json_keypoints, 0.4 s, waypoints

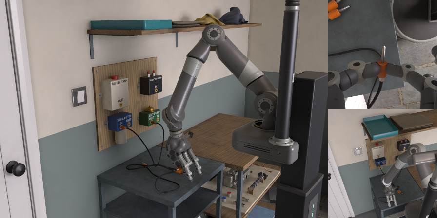R 388 213 908, -2 -17 -98, -99 17 -1, 7, tips 0 -16 157, 30 94 177, 0 15 160, -30 94 177. Camera -529 1396 1600, 63 -73 -26, -76 -65 -1
{"arm": {"points": [390.3, 233.3, 1026.0, 400.9, 210.3, 907.9, 374.2, 214.9, 907.7], "thumb": [0.0, -15.8, 157.1], "index": [30.3, 94.3, 176.7], "middle": [0.0, 14.5, 160.3], "ring": [-30.3, 93.8, 176.5]}}

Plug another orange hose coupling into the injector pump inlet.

{"arm": {"points": [397.3, 241.8, 1021.2, 407.3, 221.3, 903.0, 387.4, 222.1, 902.8], "thumb": [0.0, -6.8, 150.1], "index": [30.3, 91.8, 177.3], "middle": [0.0, 2.5, 154.3], "ring": [-30.3, 92.0, 177.1]}}
